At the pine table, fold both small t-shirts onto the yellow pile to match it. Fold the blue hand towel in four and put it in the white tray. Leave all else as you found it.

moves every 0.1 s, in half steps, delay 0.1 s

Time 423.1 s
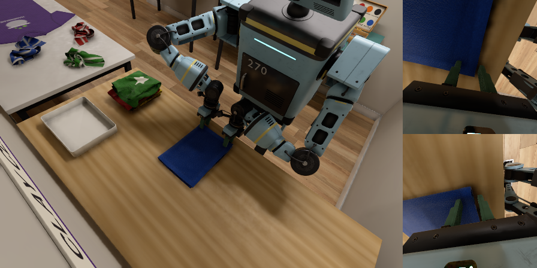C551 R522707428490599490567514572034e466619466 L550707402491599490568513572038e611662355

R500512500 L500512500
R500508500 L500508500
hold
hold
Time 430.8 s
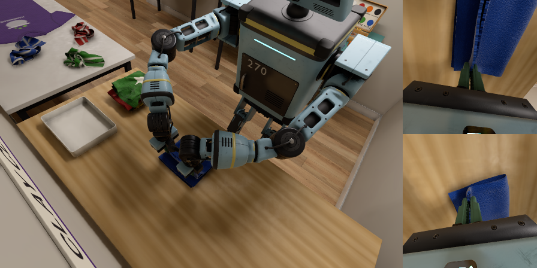C551 R480700382512599512568483572005e474614446 L509700355512598513567483572005e579634353

hold
R500500500 L500500500
hold
L500500500
R497506496 L500506498
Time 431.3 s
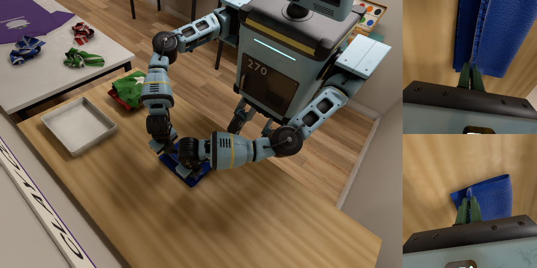C551 R480700382512598513567483572005e474615445 L509701355512598512567483572005e578634353

R494510491 L499510494
R494514489 L497514495
R492512491 L496514493
R492512491 L497514495
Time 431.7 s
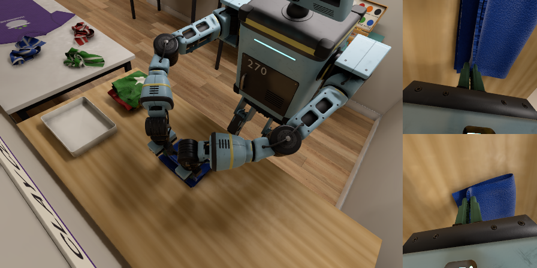C551 R479703380512598513568482572005e476617443 L509703354512598513567482572005e577634355

R492510491 L497512495
R497508495
hold
R500502500498500500490
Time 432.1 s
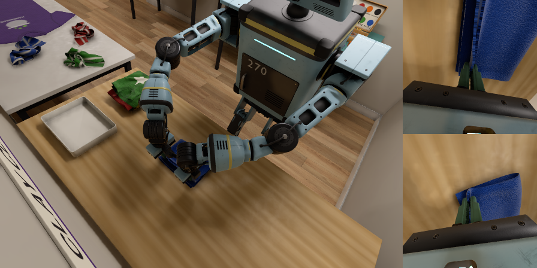C551 R478704379512598513567482572005e478618442 L508705353512598513567482572005e576634356

hold
hold
hold
hold
R495502497500500502510 L497502496500500502510
